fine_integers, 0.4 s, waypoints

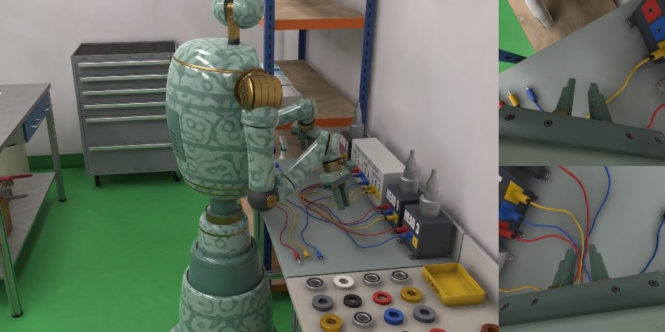R 341 -233 92, 18 -33 -93, -88 -48 0, 22. L 445 277 90, 22 31 -92, 62 -77 -11, 22. Base. Camera -472 -1634 908, 30 87 -39, 94 -33 0
34056,-23274,9154,25054,-14789,4843,2232,44504,27687,9033,-27210,-9275,-4625,2214,0,0,0

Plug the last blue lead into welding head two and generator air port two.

25088,-29932,7093,20614,-19524,3926,2232,37447,29783,7064,-24256,-15166,-4184,2214,5,0,-2
